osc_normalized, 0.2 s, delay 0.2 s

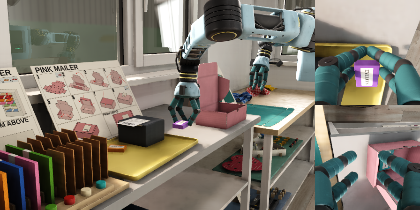R 345 -221 145, 4 42 -91, -4 91 41, 31, tips 19 -23 131, 19 24 132, -19 23 131, -19 -23 131. L 430 280 73, 0 9 -100, -100 -6 0, 0, tips 18 6 130, 19 -8 130, -19 -27 131, -19 26 131. Base. Camera -120 1267 344, 55 -81 -19, -83 -56 0

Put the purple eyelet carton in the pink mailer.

[0.000, 0.000, 0.000, 0.000, 0.000, 0.000, 0.45, 0.000, 0.000, 0.000, 0.000, 0.000, 0.000, 0.000, 0.000, 0.000, 0.000, 0.000, 0.000, 0.000, 0.000, 0.000, 0.000, 0.000, 0.000, 1.00, 0.000, 0.000, 0.000, 0.000, 0.000, 0.000, 0.000, 0.000, 0.000, 0.000, 0.000, 0.000, 0.000, 0.000, 0.000]
